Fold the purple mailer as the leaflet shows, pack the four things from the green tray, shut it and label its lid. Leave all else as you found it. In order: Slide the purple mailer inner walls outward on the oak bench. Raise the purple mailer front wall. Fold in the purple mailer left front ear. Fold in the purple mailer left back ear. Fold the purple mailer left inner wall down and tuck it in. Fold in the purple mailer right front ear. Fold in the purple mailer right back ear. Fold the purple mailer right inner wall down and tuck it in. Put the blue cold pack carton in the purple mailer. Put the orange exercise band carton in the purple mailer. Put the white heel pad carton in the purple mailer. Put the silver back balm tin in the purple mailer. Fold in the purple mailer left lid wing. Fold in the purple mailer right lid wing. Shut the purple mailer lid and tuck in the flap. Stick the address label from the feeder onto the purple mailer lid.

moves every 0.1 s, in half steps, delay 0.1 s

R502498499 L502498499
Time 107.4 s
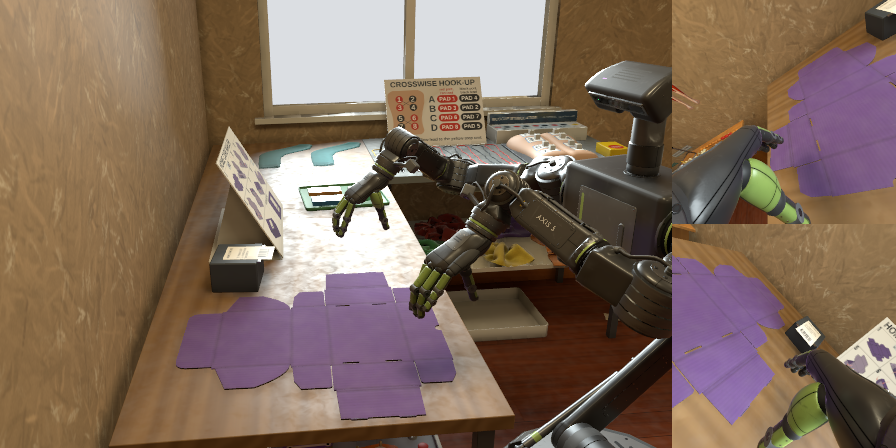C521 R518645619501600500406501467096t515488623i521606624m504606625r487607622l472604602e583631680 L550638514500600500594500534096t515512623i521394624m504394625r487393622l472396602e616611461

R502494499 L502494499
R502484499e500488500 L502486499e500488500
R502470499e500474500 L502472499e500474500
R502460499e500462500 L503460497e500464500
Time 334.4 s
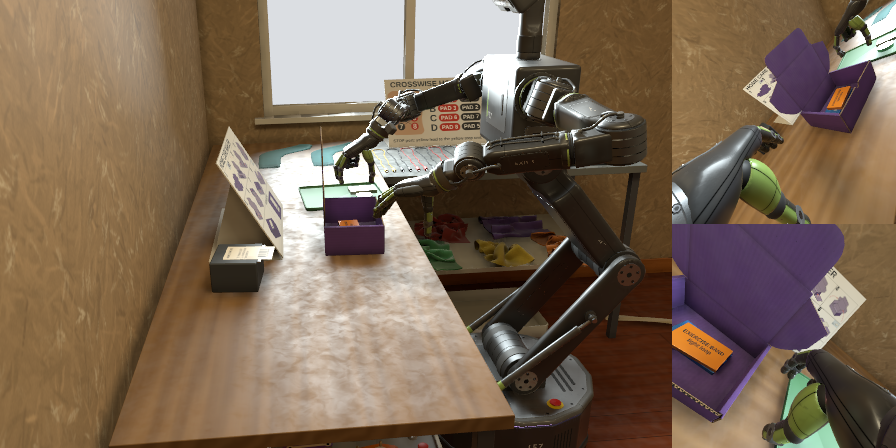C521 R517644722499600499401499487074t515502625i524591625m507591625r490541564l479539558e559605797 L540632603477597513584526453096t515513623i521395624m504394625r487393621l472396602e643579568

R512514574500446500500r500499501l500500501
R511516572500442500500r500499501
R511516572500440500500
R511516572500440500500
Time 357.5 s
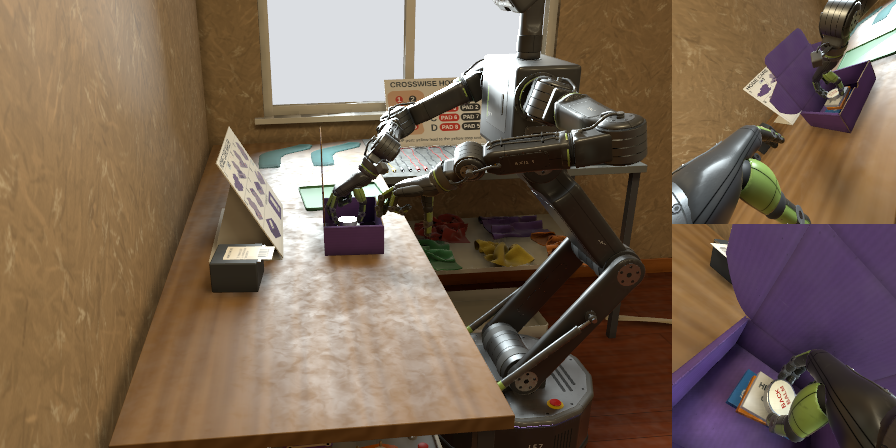C521 R509659675500600500400500496047t516515624i524576625m506577626r490543556l478542551e549609753 L540632602477597513584526453096t515513623i523395624m506394625r490460568l478462564e642579568

R503496501t501511499i500495499m500494499 L490494503506496498500t500485502i501513501m500510500l501500498
R503490501t500502500i500499500m500499500 L463490504521488493500t500483502i501515501m500512500
R501478504t500498500i500502500m500502500 L441486505534482489500t500486501i500513500m500512500
R502460508t500497500i500504500m500504500 L432484503540478487500t500491500i500504500m500512500
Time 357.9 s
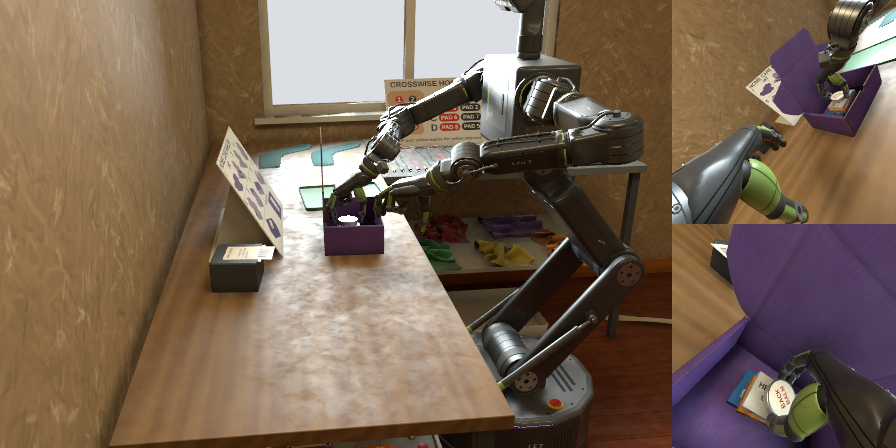C521 R510658675500600500400500496048t516514624i524576625m506578626r490543556l478542551e549609753 L537632603479596518587527458081t515500625i524407626m506402625r490460566l479461561e639578568

R508438518499500503500t500495500i500507500m500506500r500499501l500499501 L434482503540476487500t500496499i500505500m500505500
R516416530499500504500t500497500i500505500r500499502 L434482505540478487500t500497500m500505500
R516400541498500507500m500502500r500498506l500499504e485458537 L436484504540478487500t500494500r500500499l500500499
R511390541498500513500r500499504e484450535 L434484505540478487500t499500500r500500499
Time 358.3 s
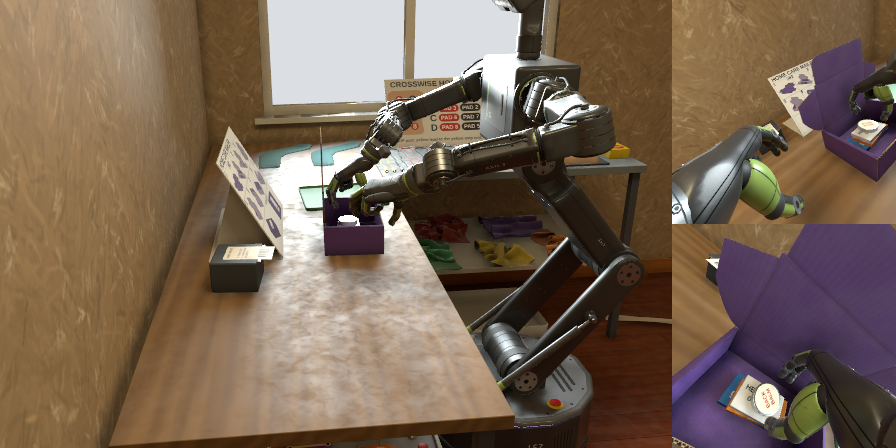C521 R511646679498600500400498496058t516510624i524583626m506583626r490543557l478541551e547605757 L522628604484588544594527481065t516492624i524414625m506412625r490460566l479461560e624574568

R505386541499500517500r500499506l501499506e487448530 L434484505540476487500r500499500e442516510
R502384537500500519500t499501500r500499505l501500503e487446525 L435486507540476487500r500500501e448526515
R497384535499500517500r500498503l500500503e490444520 L437488506540478487500t500501500e449530512
R490384527501500515500r500500502l500500502e491442511 L437484506540478487500e448530515
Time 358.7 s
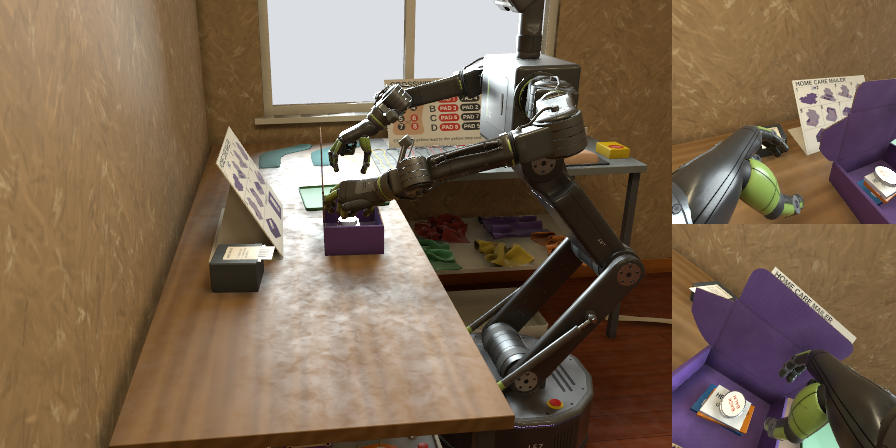C521 R511623687486599499401486496059t515510624i524583625m506584626r490541564l478540557e544594765 L507625605483573566598519504063t515492624i524414625m506414625r490460566l479461559e612576570

R478384518501500510500r500500501e491438499 L437486506540476487500e451532518
R467386509e492434488 L435486507540476487500e454534521
R468402504 L447488505532480489500e460528519
R484444501 L472492503517490494500e475516512
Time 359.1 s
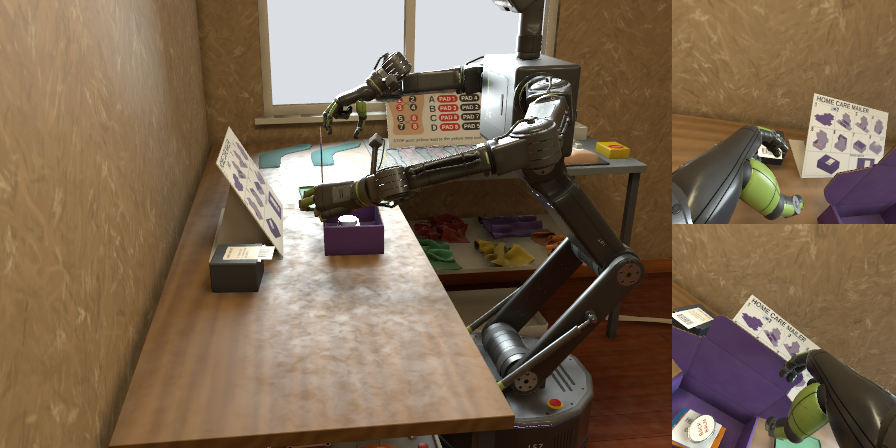C521 R506599691479598499402479496058t515511624i524583625m506584626r490540566l478540559e542581766 L493622607477553582597505524063t515492624i524414625m506414625r490460566l479461559e601583574

Le491508505
hold
hold
L503498503
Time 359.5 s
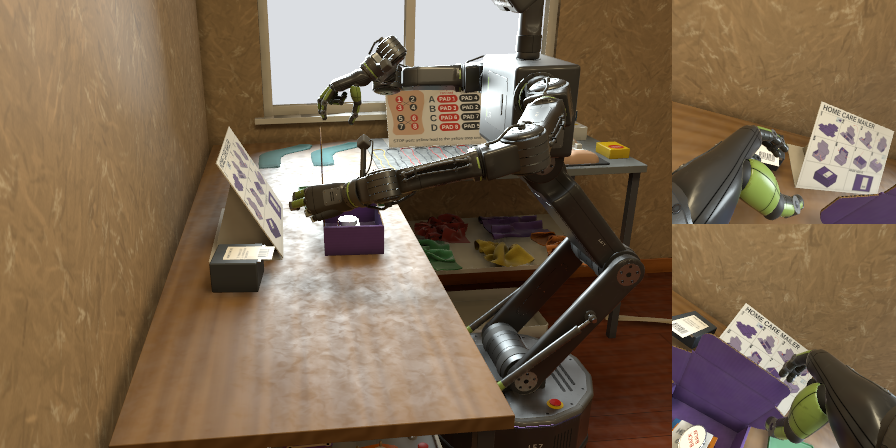C521 R504592691479598499402479496058t515511624i524583625m506584626r490540566l478540559e542577765 L489621607475547585596500528063t515492624i524414625m506414625r490460566l479461559e598585575

R498498501t500504500i500496500m500496499
R483496487499500498500t500512500i500488500m500487499
R462494468500500494500t500512500i500488500e496482463 Le496502501
R452494457499500492500t500511500i500488500m500488500e498466454
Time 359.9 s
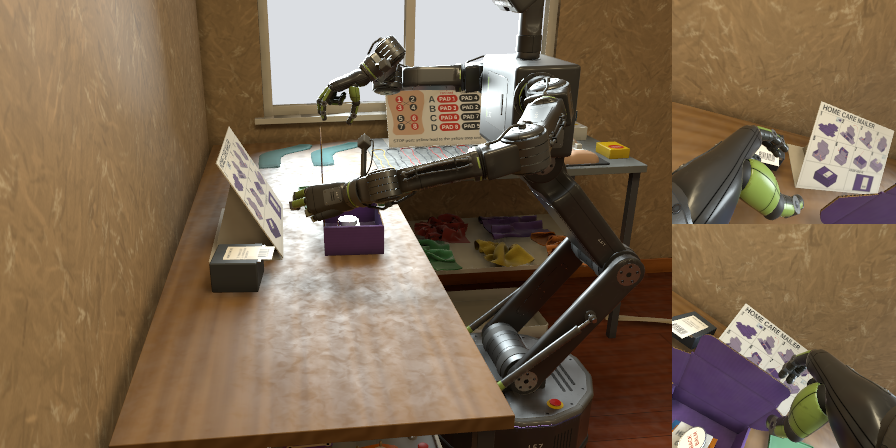C521 R502592689480598499402480496048t515515624i524578626m506578625r490540566l478540559e541576763 L489621607475547585596500528063t515492624i524414625m506414625r490460566l479461559e598585575

R452494455499500492500t500503500i500494500m500496500e500468449
R467506471t500503500m500497500
R489522491i499498500
R499530503t501511497i499494498m500494498r500500498l501500499
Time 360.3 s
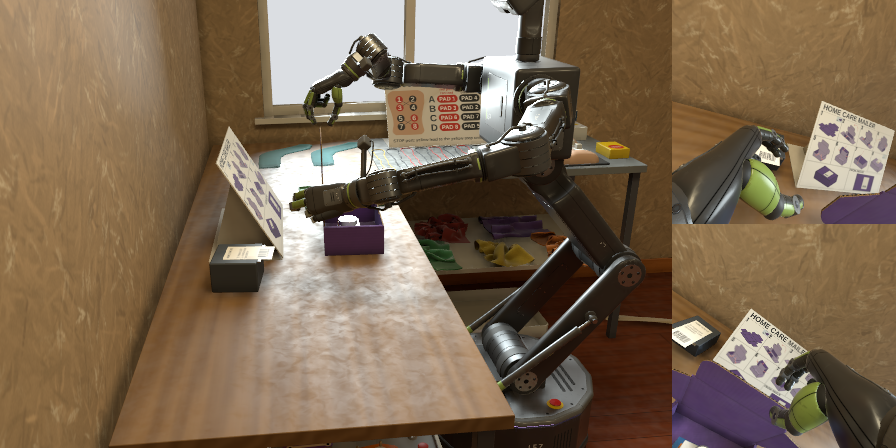C521 R493592680486599500401486496029t515524625i524567626m506568625r490540566l478540559e541571754 L489621607475547585596500528063t515492624i524414625m506414625r490460566l479461559e599586575

R502536506t500503499i500498499m500499499r500500501l501499500
R501536504t500499500i500502500m500501500r500500501
R503536501m500502501l500500501
R502524499i500502501m500501501
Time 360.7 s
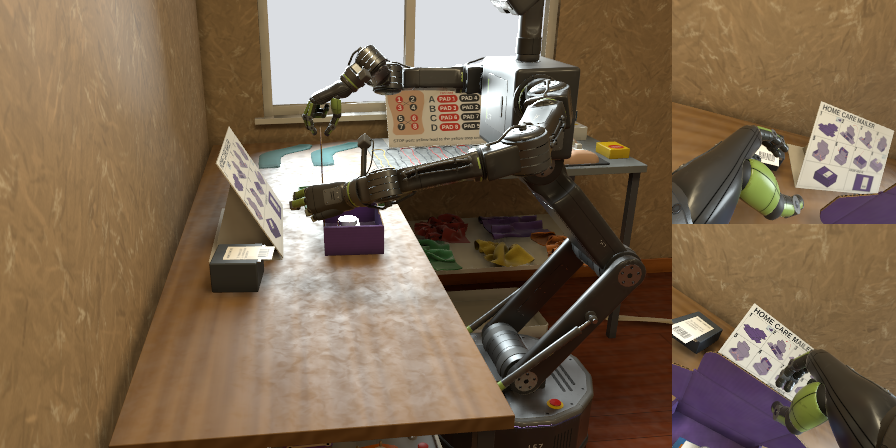C521 R492600681485599499401485496021t515529623i523565625m506566624r490540566l479539559e541576755 L489621607475547585596500528063t515492624i524414625m506414625r490460566l479461559e599586575

hold
hold
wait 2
Rt500503501i500496500m500497501
Rt500504501i500494500m500496501
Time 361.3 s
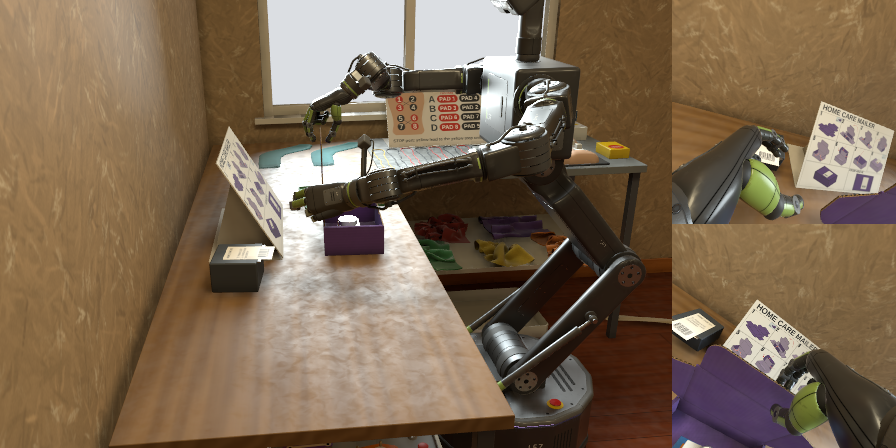C521 R492603680485599499401485496025t515527624i523567626m506567625r490540566l479539560e541578756 L489621607475547585596500528063t515492624i524414625m506414625r490460566l479461559e599586575

Rt500505500i500494500m500495500
Rt500506500i500494500m500494500
Rt500505500i500494500m500494500
Rt500505500i500494500m500494500
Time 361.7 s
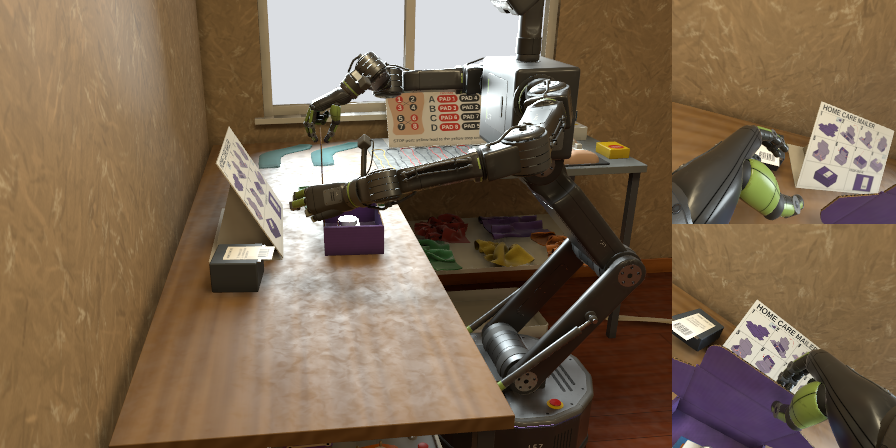C521 R492603680485599499401485496013t515532625i524560626m506561626r490540566l479539560e541578756 L489621607475547585596500528063t515492624i524414625m506414625r490460566l479461559e599586575

Rt500505500i500494500m500494500
Rt500505500i500494500m500494500
Rt500505499m500495499
Ri499496499m500498499
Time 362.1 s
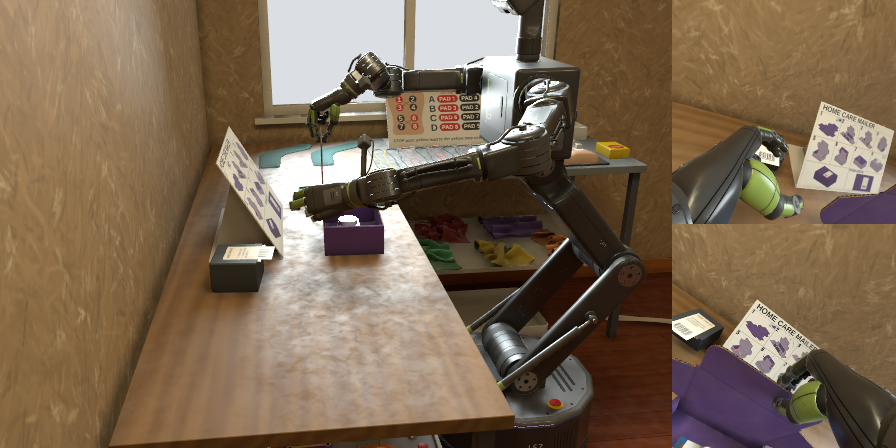C521 R492603680485599499401485496001t515538625i524553626m506554626r490540566l479539560e541578756 L489621607475547585596500528063t515492624i524414625m506414625r490460566l479461559e599586575

Rt501512496i498493497m499495497r500500498l500500498
Rt502520492i497490495m499492495r500500497
Rt503522490i497489495m499490494r500500497l501500497
R503498503t503522491i497488495r500500497
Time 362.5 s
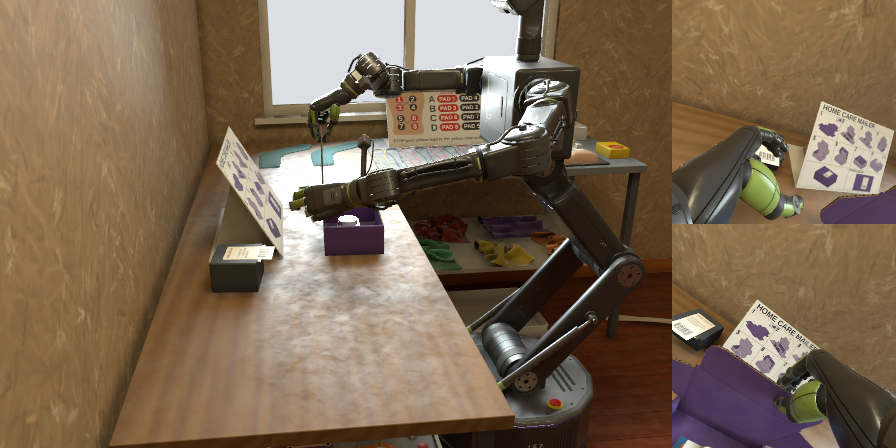C521 R492603680485599499401485496000t515539625i524552626m506552625r490540565l478539558e541578756 L489621607475547585596500528063t515492624i524414625m506414625r490460566l479461559e599586575

R514498504499500515500r500500497l501501498 L500498513502498499500
R529502505499500534500r500500497l500500498 L497498522504498501500e493514504
R539508504500500544500r500500497l500500498 L489500531505500503500e489526510
R539514504498500547500 L483504531505500503500e482530514
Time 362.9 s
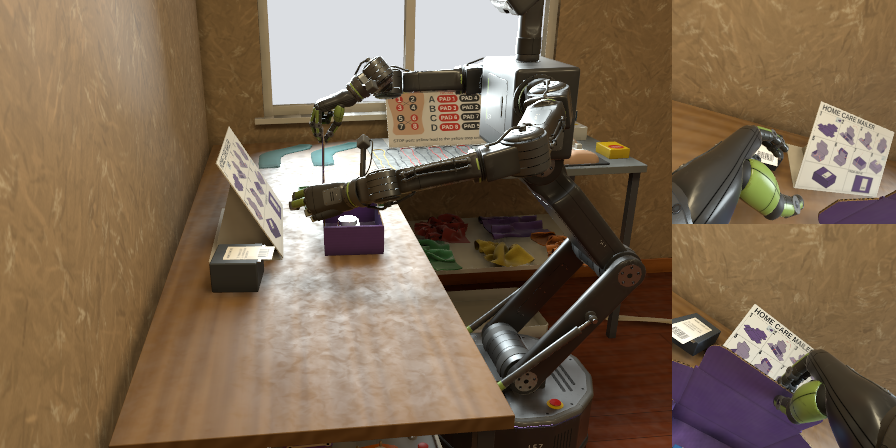C521 R494603680473596499404473496000t515540624i524552626m506552625r490540561l479540555e541579758 L488621609474546585596500529063t515492624i524414625m506414625r490460566l479461559e598586575

R535520503498500547500r500501497l500501498 L478508530507500502500e476532518
R531526505500500546500 L476510529507500502500e477532520
R528534503500500544500 L476510531508500504500e477530520
R524542503500500544500t502520492r500501499l500501498 L478508530e481530519
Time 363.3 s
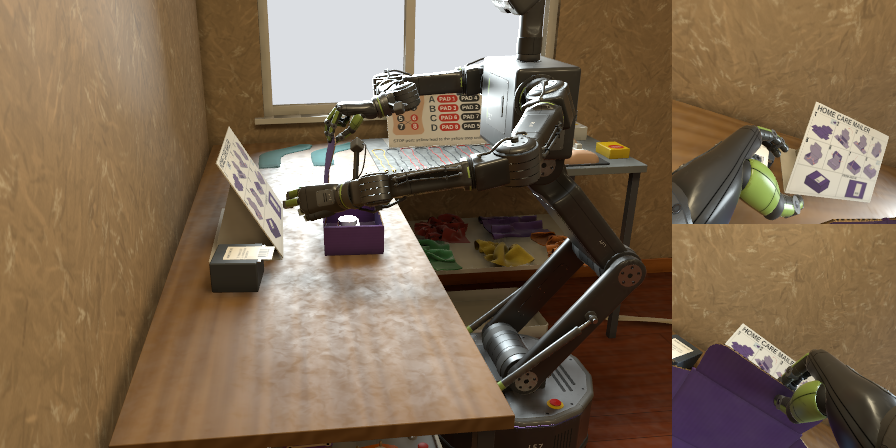C521 R501604681441581497419441497000t515541624i524553626m506553625r490541558l479541553e541583761 L484622615474541587596500528063t515492624i524414625m506414625r490460566l479461559e594593579

R520550502500500544500 L483506533505498503500e484528516
R516554503502500544500 L490506533e491522511
R509556503502502544500m499487494r499501499e515568487 L495504535e498518507
R505554503500502544500e522588491 L498502539500500500500e498516507
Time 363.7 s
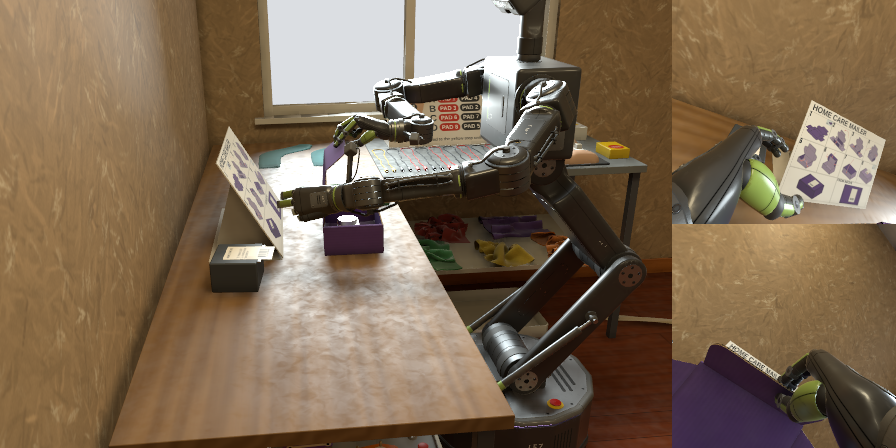C521 R505610681418557495443418498000t515542623i525555627m506555626r490541557l478541551e542590758 L480624622473537589596501529063t515492624i524414625m506414625r490460566l479461559e591598582

R503554503500500544500e527590493 L501500542
R499552503500500544500t503521491m501489495r500501499e529580493 L502500539
R499542503502500531500e523558494 L502498527
hold
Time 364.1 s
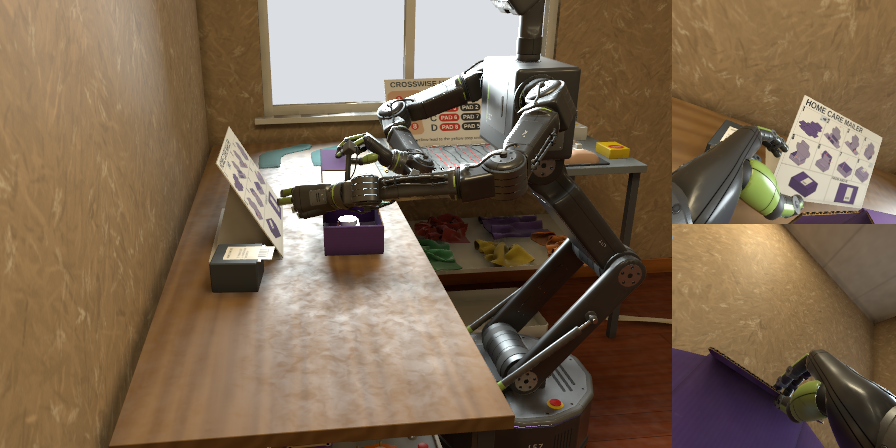C521 R505618681403526495474403500000t515541624i524554627m505555626r490542556l478542551e547607757 L480625630473537589596501529063t515492624i524414625m506414625r490460566l479461559e590600583

hold
R498512501
L503498501
L516500503501502497500
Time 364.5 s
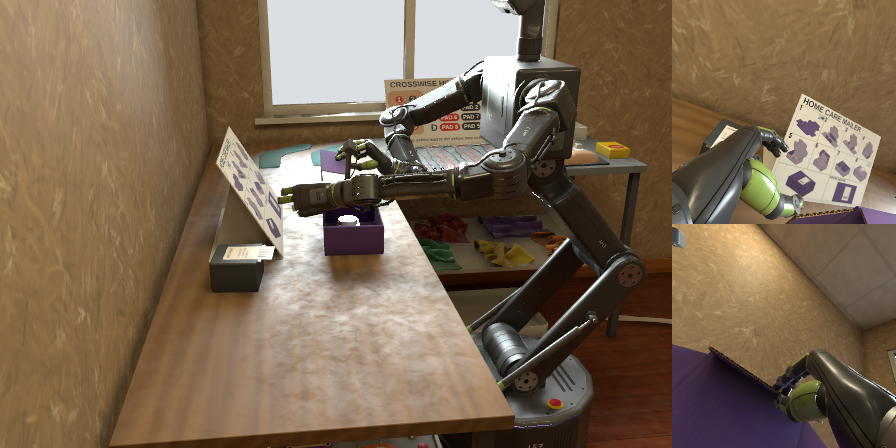C521 R505619681402519495481402500000t516541624i525555627m507556626r490543556l478542551e548610756 L480625631473537589596501529063t515491624i524414625m506414625r490460566l479461559e590600583

L533500506501506497500
L543500509503506497500
L545498515504506499500t500502500
L541498522504508501500
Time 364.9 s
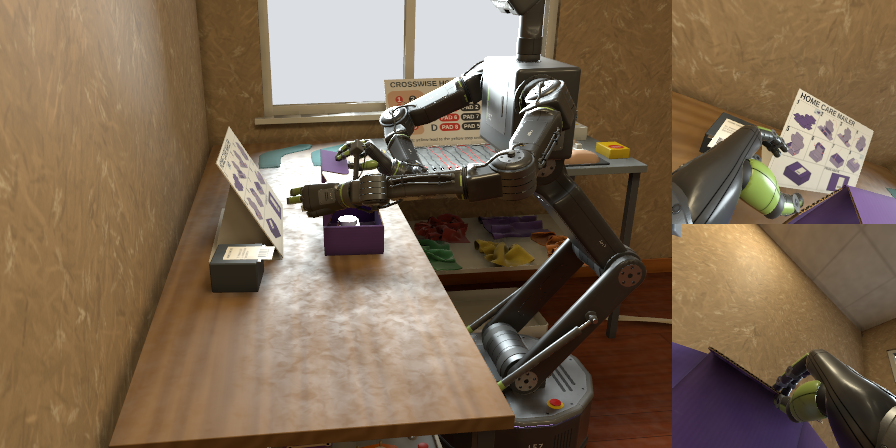C521 R506619681402519495481402500000t516541624i525555627m507556626r490543556l478542551e548610756 L486625632476536590597498526061t515490625i524414625m506414625r490460566l479461559e594600581

L537498528503508501500t500503500
Rt501521491i496486495m498486494 L528498535503512501500t500505500
L522498541504518501500t500507500
L516498548504520501500t501508499
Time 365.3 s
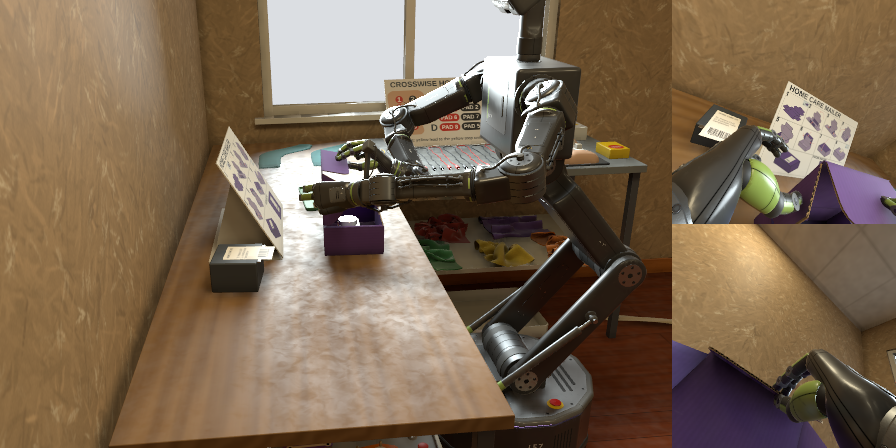C521 R506619681402519495481402500000t516541624i524555627m507556626r490543556l478542551e549610756 L493625638483534593598499519059t515488625i524414625m506414625r490460566l479461559e598601579

L507498548504520501500
L502498550502516499500t501506499
L498500547502510499500t501504500e476506516
L498498532502506499500t501502501e484500509
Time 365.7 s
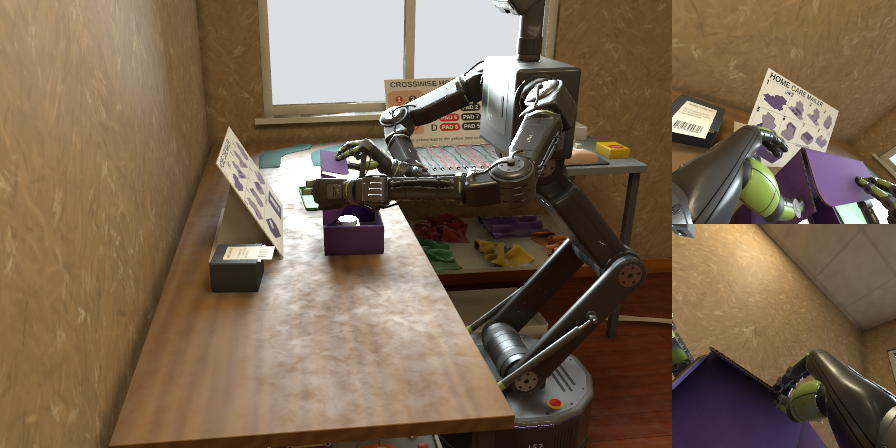C521 R505619681402519495481402500000t515541624i524555627m507556627r490543556l478542551e548610756 L495625648495532595600498505066t514495623i524414625m506414625r490460566l479461559e595604582

Lt501500501e493500504
Lt501498501
L501498502t502497500
Lt502497500
Lt502496500
Lt501492500i500507500m500507500
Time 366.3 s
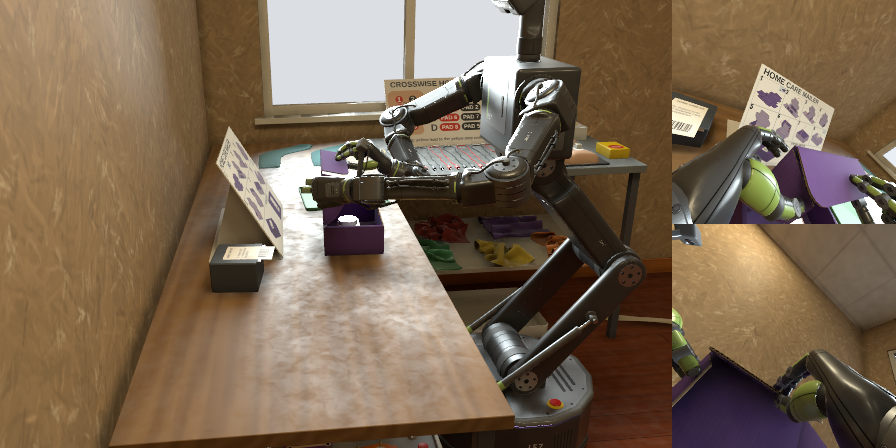C521 R505619681402519495481402500000t515541624i524556627m507556627r490543556l478542551e549610756 L495625651497531595600498503067t515495624i524414625m506414625r490460566l479461559e593604584

L499498504t500487500i500512500m500512500
L497498505t500487500i500512500m500512500
L498498507t500488500i500512500m500512500
L498498507t501489500i500512500m500512500
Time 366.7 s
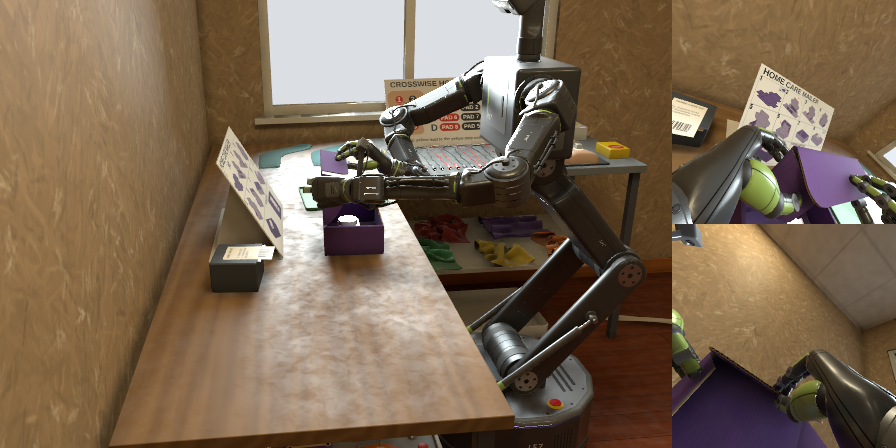C521 R505619681402519495481402500000t515541624i524556627m507556627r490543556l478542551e549610756 L495625651497531595600498504047t514487624i524425625m506425625r490460566l479461559e592604584

L498498507t501494500i500512500m500512500
L497498505t501500500i500501500m500501500
L498498507t501494499i499500499m500499499r500500498l500499499
L499498509t501488498i499504498m500503498l500499498
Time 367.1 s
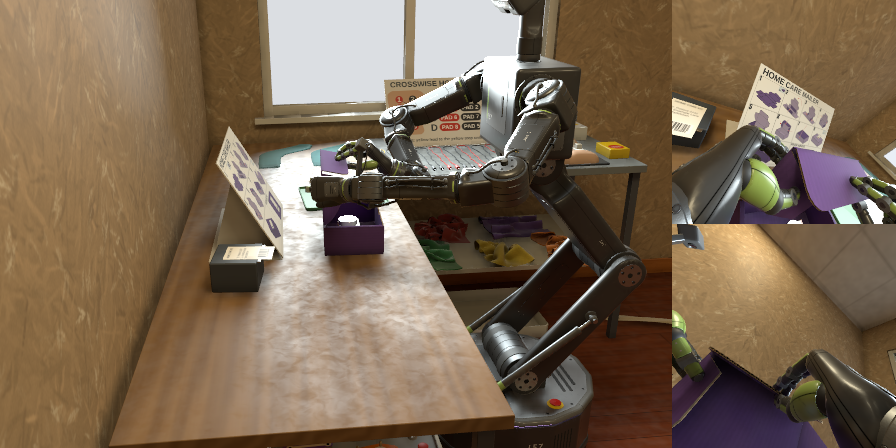C521 R505619681402519495481402500000t515541624i524556627m507556627r490543556l478542551e549610756 L494625652497531595600498504032t514482625i524436626m506436626r490460566l479461559e592605584

L499498509t501489499m500505499r500499498
L498498507t501492499r500499498
L498498507t501494499i500505499m500504499
L498498507t501493499i500505500m500504499l501500499
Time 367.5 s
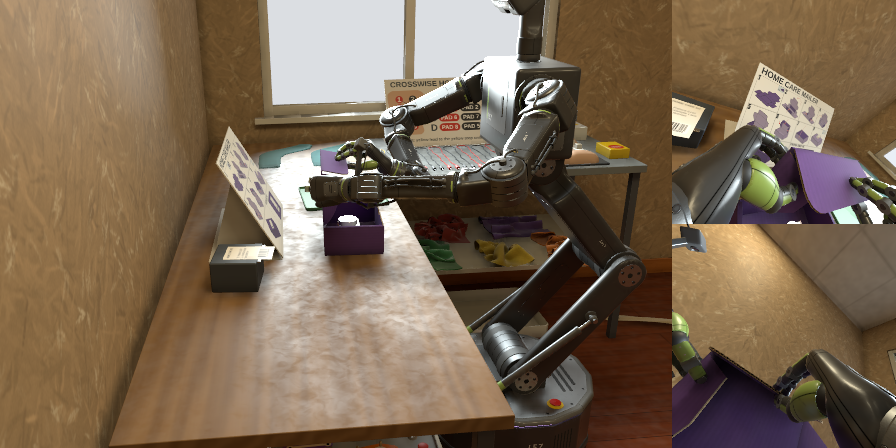C521 R505619681402519495481402500000t515541624i524556627m507556627r490543556l478542551e548610756 L494625653497531595600498504023t515476624i523438625m506438625r490459564l478460557e591605585

L498496507t501492499i499505500m500504499r500500499
Ri497487495m498485493 L498496507t501490498i499506499m500505499
L499498509t501489497i499507498m500506498r500500499l500500499
Lt501489497i499507498m500506498r500500499
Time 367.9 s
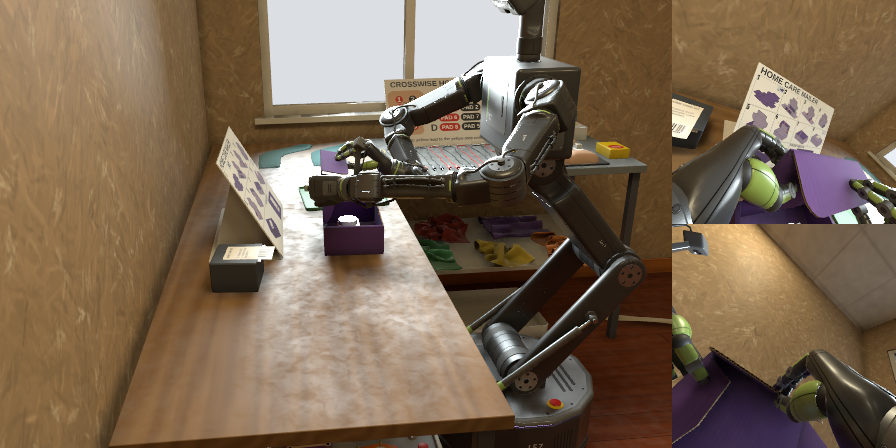C521 R505619681402519495481402500000t515541624i524555627m506556627r490543556l478542551e548610756 L493625653497531595600498504017t515473624i523441625m506441624r490459563l479460557e590605585

L501498508t501490498i499507498m500506498
L501498508t501490498i499507498m500506498r500500499
L501498508t501490497i499508497m500506498l500500499
L501498510t501489497i499508497m499507498r500499499
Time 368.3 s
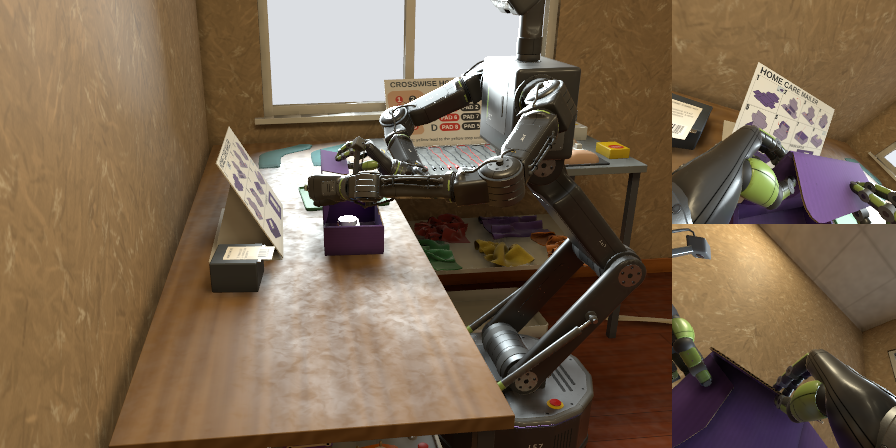C521 R506619681402519495481402500000t514541624i524556627m505556627r490543556l478542551e548610756 L492625654497531595600498504007t515466623i523445624m506444623r490459562l479460556e590605585

Lt501490497i499508497m499507498r500499499
Lt501489497i499508498m499507498
Lt501487496i498509497m500508497r500500499l501499499
Lt501485495i498510497m500508497
Lt501484494i498510496m500509496r500500498l500499499
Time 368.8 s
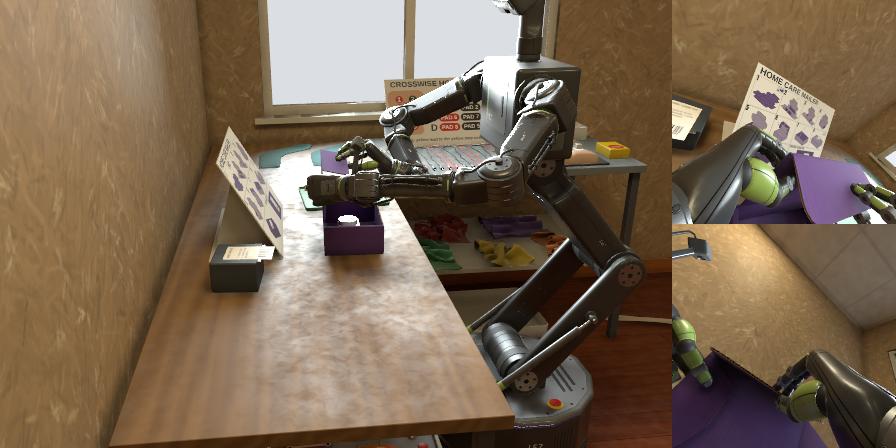C521 R506619681402519495481402500000t514541624i524556627m505556627r490543556l478542551e548610756 L492625654496531595600498504002t515464623i523448624m506447623r490459560l479460554e589605586

Lt502483494i498511496r500499498l500499498
Lt501485495i498509497m499507497r500499498
Lt501489497i498506498m499505498r499499498l500499498
Lt500493498i499504498m499503499r499499498
Lt500497499i499503498m500502499
Lt500499500i500502499m500501500
Lt500501500i500501500
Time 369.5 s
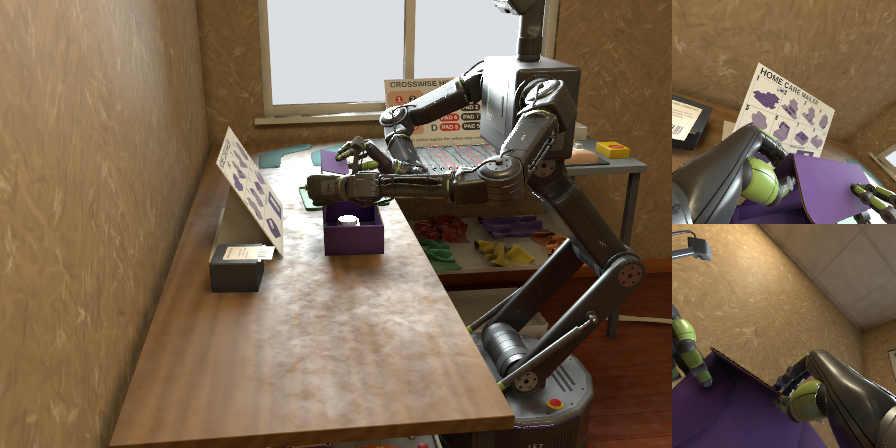C521 R506619681402519495481402500000t514541624i524556627m505556627r490543556l478542551e549610756 L492625654496531595600498504003t515465623i523447624m506447624r490457557l478458551e589605586

Lt500499500i500504499m500502499r500500501l501501501
Lt500497499r501500500
Lr500500499l500500499
R495506504502502493500t501512496i499493498m500492497 L504498505t500498499i499502499m500502499r500500499l500500499
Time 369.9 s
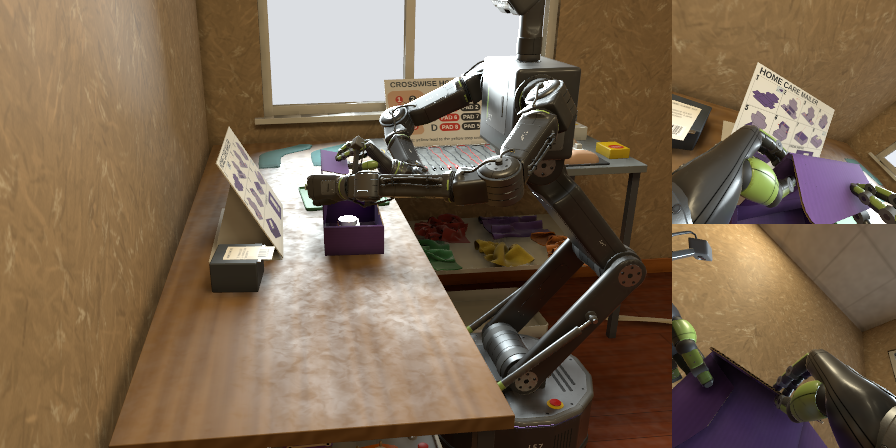C521 R506619681402519495481402500000t514541624i524556627m505556627r490543556l478542551e549610756 L492625654496531595600498504005t514466623i524447625m506446624r490457557l479459552e589605586

R495502504503502489500t500501500i500499500m500499500e504506505 L504498501t500501500i499500500m500500501r499500500
R495498504501502485500t500498500i500502500m500502500 L503498497t500503500i500498500m500498500l500500501
R496494506501502483500t500497500i500506501m500504500e504508511 L504500494t500504500i500497500m500496500
R496490506501502483500t500492499i500510499m500508499r500499502l500499501e506512513 L505500490t500508500i501488499m500488499r500500502l500500501
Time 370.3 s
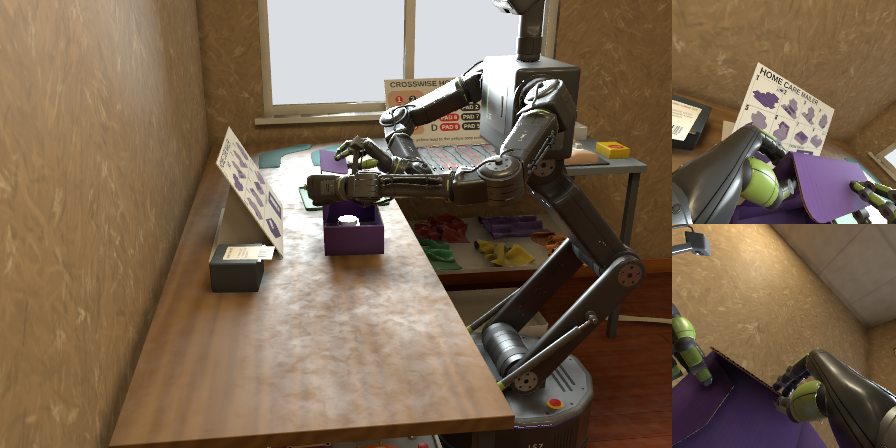C521 R505619681403525495475403499004t514539625i525558627m505558627r490543556l478542551e549611757 L492625654497531595600498504011t514470624i524444626m507443625r489457557l478459552e590604586

R496484506502502480500t500480500i499522498m500520498r500498504l500499504e508514512 L504498488t501517500i501479499m500481499l500500502
R495478504503502476500t501471500i499528496m501528497r500499503l501498504e504508511 L503496482t501517500i499481499m500483500r501503504l501503504
R495474504501502470500t501478500i498522496m501528496r500499506l500500504 L503496476t501514500i499491500m500492501r500501504l501501503
R499468504500502468500i499508499m501513498l500500502 L505494469t501508500i499500501r500500502
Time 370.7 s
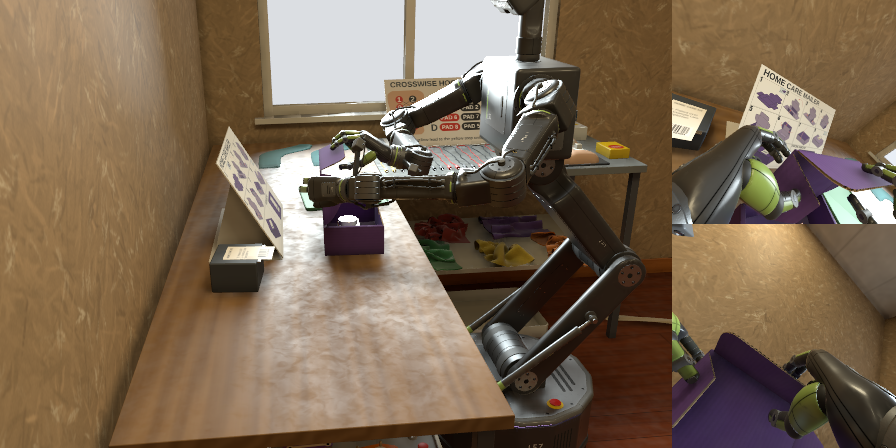C521 R504616681409541497459409498054t515515625i524585625m505584625r490541559l478540554e550613760 L493625650497531595600498504048t515487624i524423625m507424625r490459560l478460555e591605585

R507462502500500468500i500499501m501499501r500500504l500500502 L507494468t500499500r500500502l500500502
R515458501500500468500i501496501m500493502r500500502 L506494467t500493501r500500502
R524452503500500468500i501497501r500500502l500500502e489474485 L506494467t500491501
R523456526501496470500e490474514 L519486460496494499500r500500502l501500502
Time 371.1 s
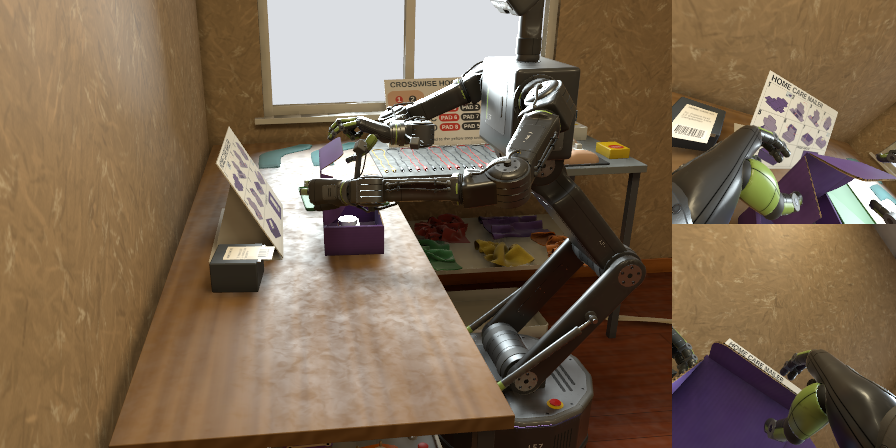C521 R506609681421561497439421498063t515508624i524586625m506587625r490541564l478540557e548610760 L493624643497531595600498504047t515487624i524425626m507424625r490459563l478461557e593605583

R510470570502490474500e500480576 L545468452488478502500r500500502
R500484609501484479500l501500501e516486627 L560456453480472504500
R498486623501482483500e533482647 L557452469474478511500r500501501l500500501
R492490618498484482500e547478643 L543458490469492514500r500501501
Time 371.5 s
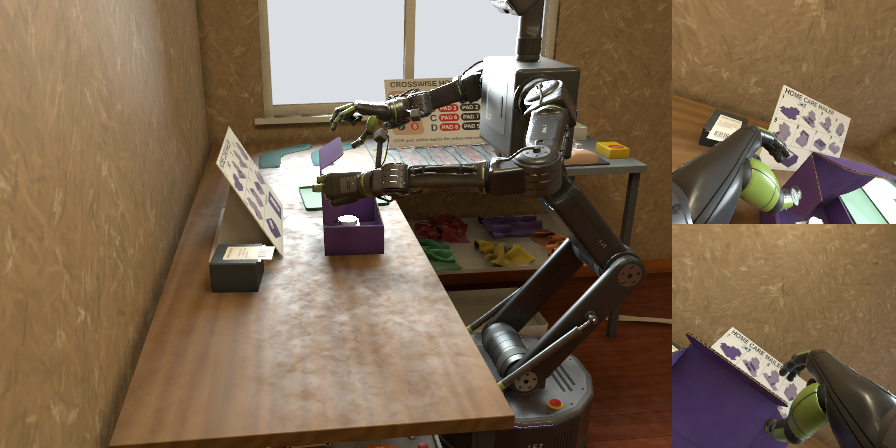C521 R508604697434575492426434491062t515508624i524585626m506586625r490541566l478540559e548605774 L502619633483540590598501519043t516482625i524425626m507424625r490459565l479461559e605596575

R484498604489486478500l500499501e559480628 L526462508463504521500
R476510588475490476500e568488610 L515470520459512524500
R467520572460496475500e569498589 L512470525457514524500e497482499
R462526563451500474500 L513468527456514525500
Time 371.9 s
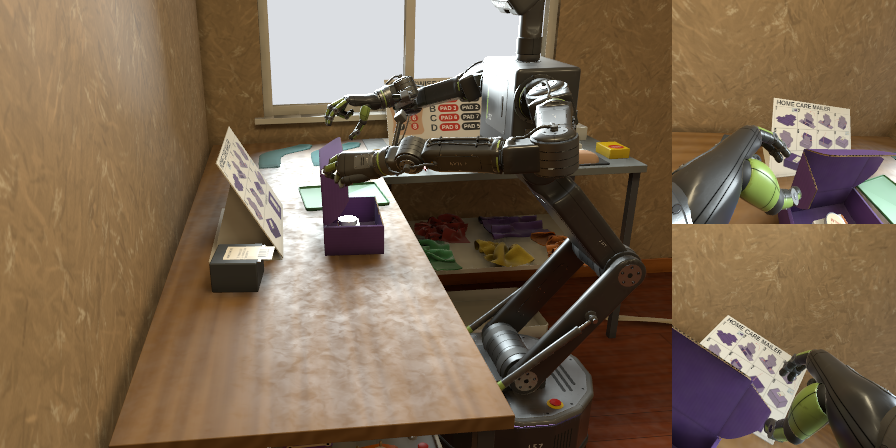C521 R505605717448582477417445491062t515508624i524585626m506586625r490541566l478539560e561602802 L507612634477560576597521513043t515482625i524425626m507424625r490460566l478461560e611586571

R460532559450502474500 L516470529456514525500
R460534557450502474500 L516470529456516525500
R460536557447500473500 L516472529456516525500
R460536557447500473500 L514472529457514524500
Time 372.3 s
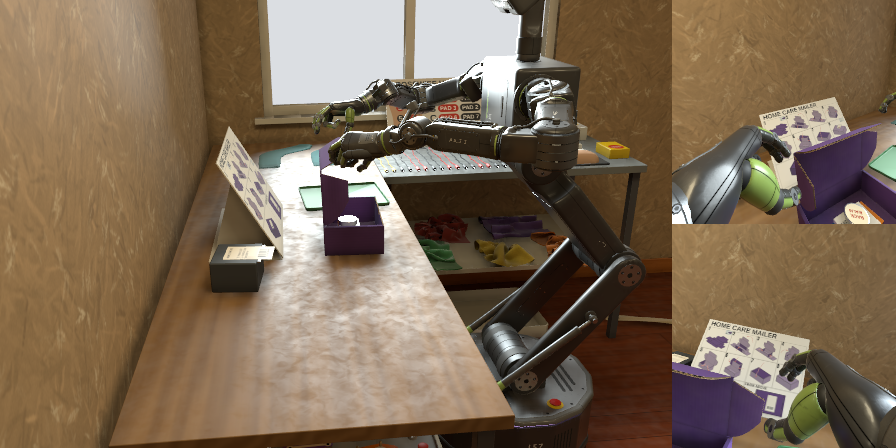C521 R496613728464577447407464509062t515508624i524585626m506586625r490541566l478539560e574602815 L510607639471578556591540492043t515482625i524425626m507424625r490460566l478461560e611582571

R460534557449502473500 L516472529457514524500
R462534552451502474500 L515472527459514524500
R467532547455500477500 L514476525463512521500
R469528542460500480500 L513480521466510519500
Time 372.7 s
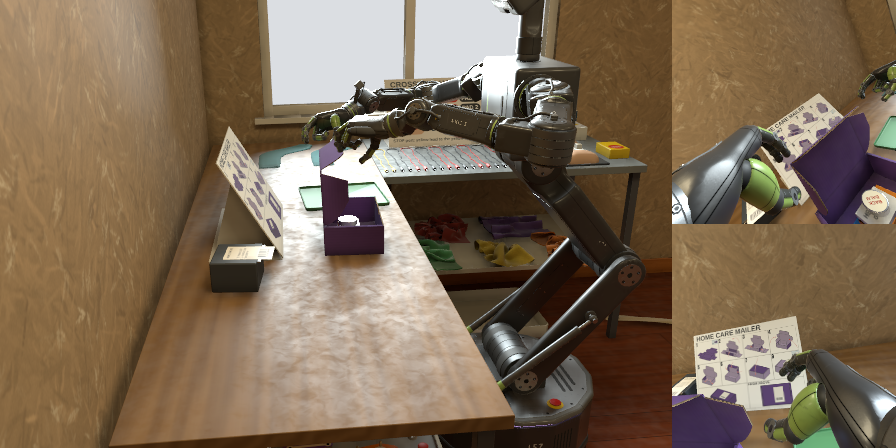C521 R488620739478558422402489519062t515508624i524585626m506586625r490541566l478539560e581601820 L512602644461586533582549470043t515482625i524425626m507424625r490460566l478461560e609581571

R480514530473502488500e499488504 L509484514477508514500
R494504513
hold
hold
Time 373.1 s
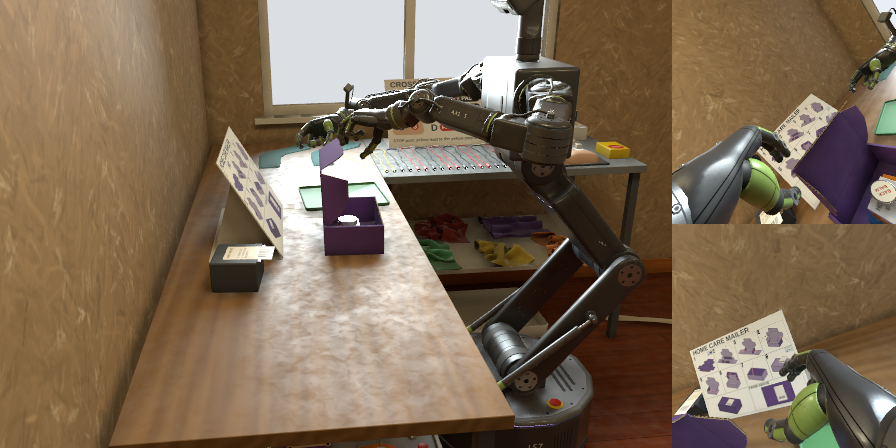C521 R484623744482547413402500520062t515508624i524585626m506586625r490541566l478539560e581599821 L513600646456587523576550459043t515482625i524425626m507424625r490460566l478461560e607580572

hold
hold
R503498497
R503498495 L504500499
hold
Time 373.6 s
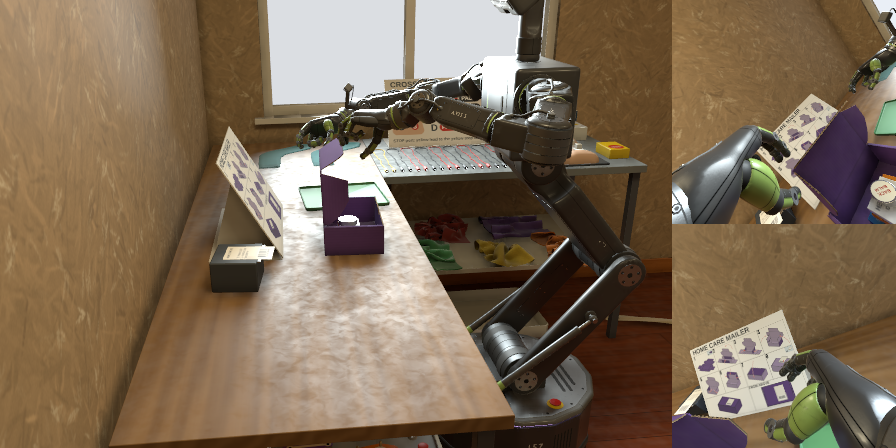C521 R484623743482547414402500521062t515508624i524585626m506586625r490541566l478539560e581599821 L513600646456587523576550459043t515482625i524425626m507424625r490460566l478461560e607580572

hold
hold
L504502524500488506500t500494500i500506500m500505500
L505504547502476514500
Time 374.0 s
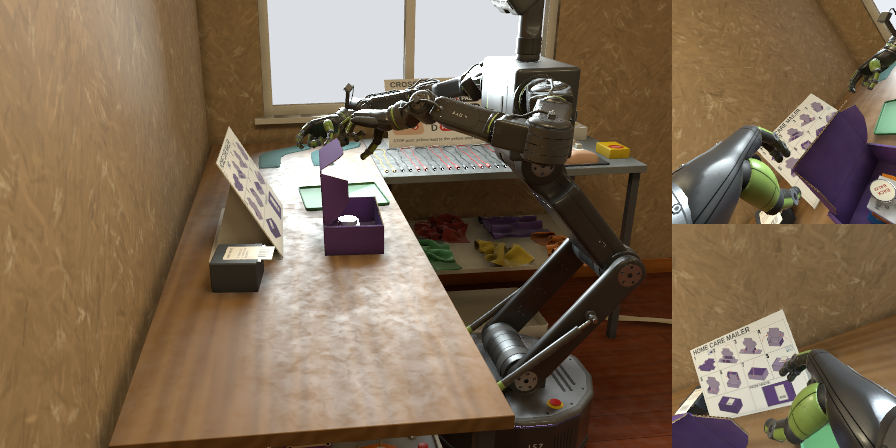C521 R484623743482547414402500520062t515508624i524585626m506586625r490541566l478539560e581600821 L513600646455586523577550460043t515482625i524425626m507425625r490460566l478461560e607580571

L505502561504468520500t500494500i500506500m500506500e444562529
L505502572506462523500t500499500i500502500m500501500e418584552
L503504581507456527500t500489497i500506498m500505498r500500499l501500499
L505502585506452530500t500498499i500502499m500501499r500500501l501500500
